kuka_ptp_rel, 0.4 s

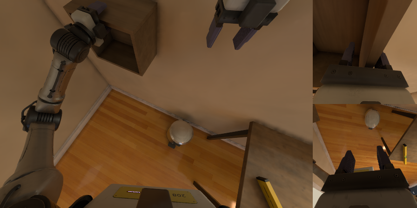R joints 143 30 -123 98 -46 85 -125, 471 -152 529, 0 0 -100, -4 -100 0, 58. L joints 52 42 -32 111 30 -43 122, 647 220 473, 92 -38 1, -1 0 100, 50. Torso joints 348. Base. Camera 217 3 712, 36 2 -93, 6 -100 0

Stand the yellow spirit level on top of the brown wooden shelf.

R: PTP_REL {A1 -0.39, A2 3.54, A3 -1.39, A4 10.77, A5 -1.82, A6 -5.58, A7 18.71}
L: PTP_REL {A1 -6.07, A2 10.83, A3 6.70, A4 13.76, A5 5.13, A6 -4.95, A7 4.83}
SET_torso({t1 1.1})
